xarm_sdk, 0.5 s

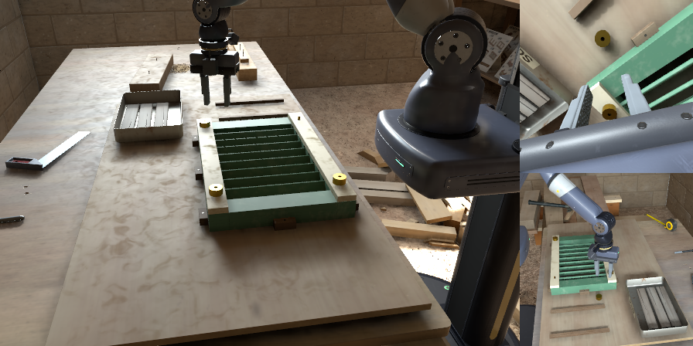R 512 -265 124, 0 1 -100, -94 35 1, 42. Base. Camera 564 835 520, -13 -87 -48, -99 15 0
arm.set_servo_cartesian([511.8, -264.6, 124.5, 179.6, 0.2, -110.5])
arm.set_gripper_position(322)
base.move(0.0, 0.0, 0.0)

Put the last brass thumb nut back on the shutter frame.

arm.set_servo_cartesian([487.7, -302.3, 101.5, 179.7, 0.3, -48.9])
